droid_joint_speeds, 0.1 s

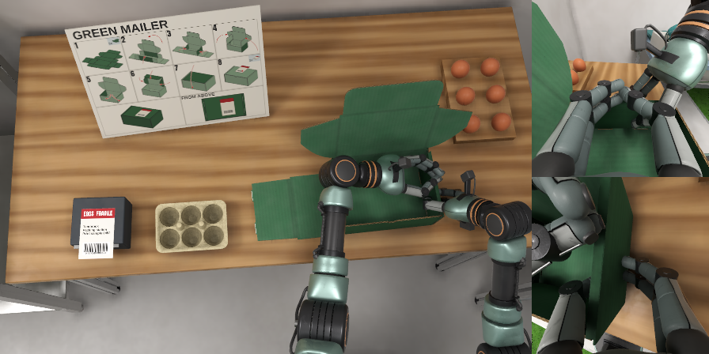R joints 21 0 105 19 -96 92, 593 -159 42, 45 33 -83, 16 -94 -29, 5, tips 0 -13 144, 12 9 145, -12 9 145. L joints 49 -17 45 62 -81 7, 626 -150 116, -2 -96 -28, -100 2 0, 0, tips 0 6 144, 12 -3 146, -12 -3 146. Torso joints 620. Base. Camera 296 260 1322, 29 -3 -96, -9 -100 0

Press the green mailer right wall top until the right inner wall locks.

[0.00, 0.00, 0.00, 0.00, 0.00, 0.00, 1.00, 0.000, 0.000, 0.000, 0.000, 0.000, 0.000, 0.000, 0.000, 0.000, -0.02, 0.01, -0.03, 0.01, 0.01, -0.05, 1.00, 0.000, 0.000, 0.000, 0.000, 0.000, 0.000, 0.000, 0.000, 0.000, 0.001, 0.000, 0.000, 0.00]
